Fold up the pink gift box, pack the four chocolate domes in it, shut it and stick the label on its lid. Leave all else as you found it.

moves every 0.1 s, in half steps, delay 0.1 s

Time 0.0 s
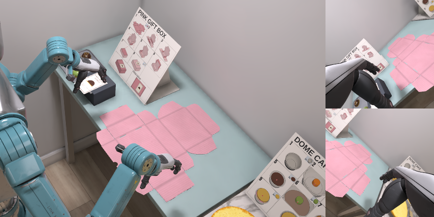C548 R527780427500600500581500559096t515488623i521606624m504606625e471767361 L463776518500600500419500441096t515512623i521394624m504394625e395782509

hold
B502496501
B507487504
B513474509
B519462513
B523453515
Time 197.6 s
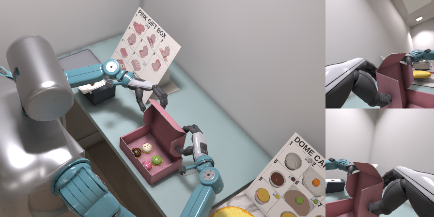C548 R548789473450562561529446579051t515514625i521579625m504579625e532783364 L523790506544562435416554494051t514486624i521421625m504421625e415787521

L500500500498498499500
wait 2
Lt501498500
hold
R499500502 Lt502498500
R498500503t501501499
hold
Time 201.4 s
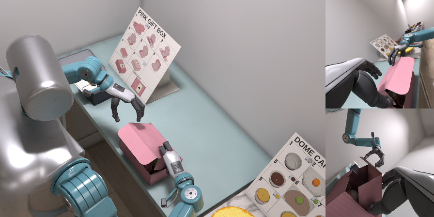C548 R535805463485570570466430563050t515514625i521580625m504579625e516793356 L499788491520592468402521501062t515492625i521415625m504415625e404788522

Ri500498500 L555504419511448539500e643474459
L564514413517450531500e641452458
L552530429517464521500e601448474
L534546456510480510500e548468487
R517488513496500499500 L516542479e512494494
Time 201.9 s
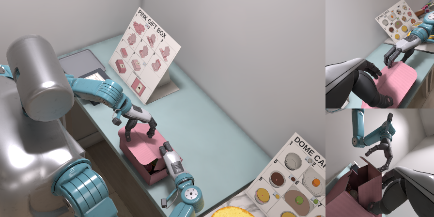C548 R535805463485570570466430563050t515514625i521579625m504579625e516793356 L512792473503598482407496463062t515492625i521415625m504415625e437778515

R541472532491498498500
R551478549474494495500i501500500
R539500561453490492500i500501500
R531516564440488489500
R527522564436488488500i500501500 L500502500
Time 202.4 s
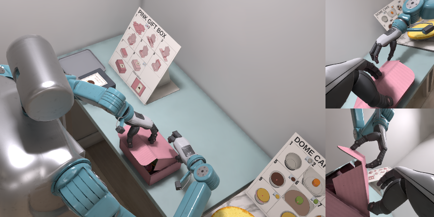C548 R544803473484585550460448576050t515514625i521578625m504579625e529786368 L513795471503598482408496461062t515492625i521415625m504415625e438777514

R525526565434486487500 L502506501502500494500
R521530567434486487500 L502512504507500485500
R508540559450490489500 L504514505509500482500
R490554545471494492500 L504514505508500483500
R477554520485498496500 L506512505505500486500
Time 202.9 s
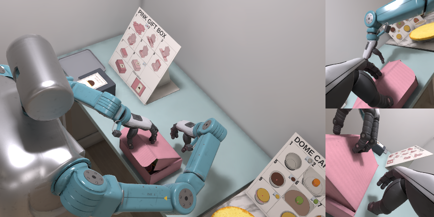C548 R549813487490599499448496585050t515514625i521579625m504579625e539771403 L514798472512598487408507461063t516492625i521415625m504415625e435779515

R470538502 L508512506503500490500
R476518494 L506510505502500494500
R489506494 Lt499498499
hold
Lt499498500
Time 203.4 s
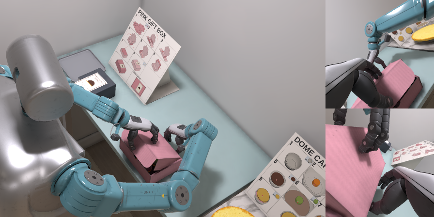C548 R544820488491599495448500585050t515514625i521579625m504579625e537773406 L515800473519598489409513461063t515492624i521415625m504415625e432781515

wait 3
L502500501
hold
R503500500
hold
hold
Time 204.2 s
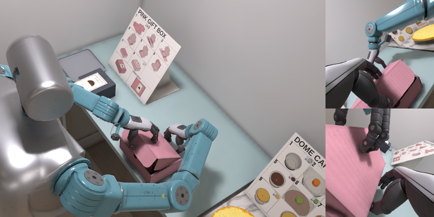C548 R544820488491599495448500585050t515514625i521579625m504579625e537773406 L515800473519598489409513461062t515492624i521415625m504415625e432781515

hold
L511508509t500498500
L522516517498500503500
L525520520495500509500
L522518517496500512500
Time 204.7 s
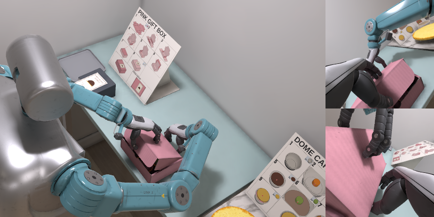C548 R544820488491599495448500585050t515514625i521579625m504579625e537773406 L518802475517598488408511461063t515492624i521415625m504414625e433781515

L511520509500500500500
L497522500505500486500
L489524494509500479500t499497500
L489524494511500476500
L488522493510500477500t499496500
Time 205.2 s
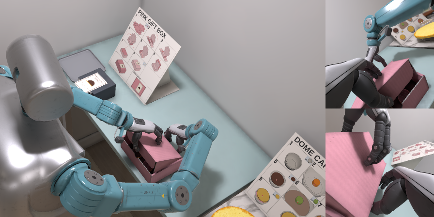C548 R544820488491599495448500585050t515514625i521579625m504579625e537773406 L519806476524597492410519462064t515493624i521415625m504414625e430783515

Rt500500499 L489520494507500481500
L494512495504500488500m499502500
Ri500501500 L497506498
Lm499504500
hold
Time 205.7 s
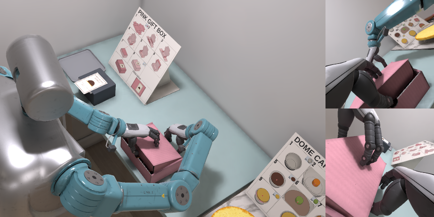C548 R544820488491599495448500585050t515514624i521579625m504579625e537773406 L518809475535594496413531463063t515492624i521415625m504413625e424788514

Rt500500501 L500502500500500500500
Lm500505500
hold
L497500500495500509500t500503500i500494500m500499500e509488507
L496500499489502524500t500511500i500489500m500492500
L494502498486502535500t500513500i500489500m500490500
L494502495486502535500t500510500i500494500m500491500
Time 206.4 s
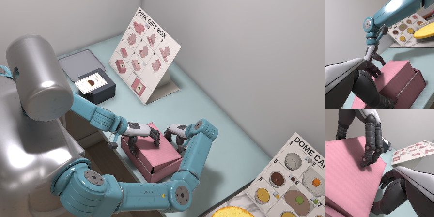C548 R544820488491599495448500585050t515514625i521580625m504579625e537773406 L517809475525596492410521463078t515499624i521406625m504407625e426786515

L492502494488500529500t500503500m501495500
L492506494489500524500t500499500m501497500
L494508495490500523500m501500500
L495512496491500521500m500503501
L498510499492500517500m500504501
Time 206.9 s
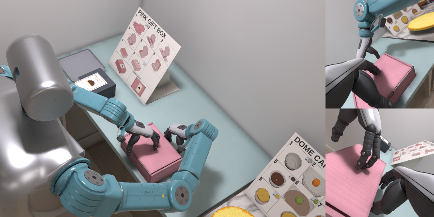C548 R544820488491599495448500585050t515514625i521580625m504579625e537773406 L514810474502598482408495462089t515504624i521403625m505398625e433782514

L498512499495500514500m500505501
L498516499497500510500m500506501
L497516498497500508500m499507501
Lm499507502
Lm499508502
Lm499509502
